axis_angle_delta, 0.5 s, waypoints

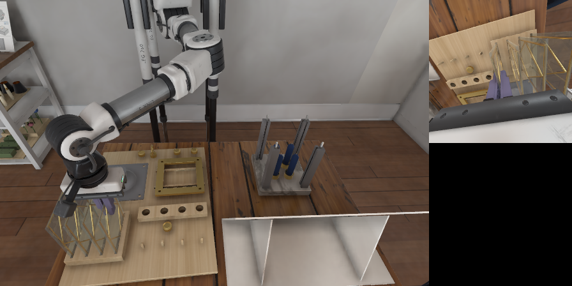R 855 -146 149, -1 0 -100, 2 -100 0, 3. Base. Camera 1183 65 646, -74 8 -67, 8 100 3

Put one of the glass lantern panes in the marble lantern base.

position: 0.0 0.0 1.2; rotation: -0.44 -0.64 -0.63 0.3; gripper: 0.0
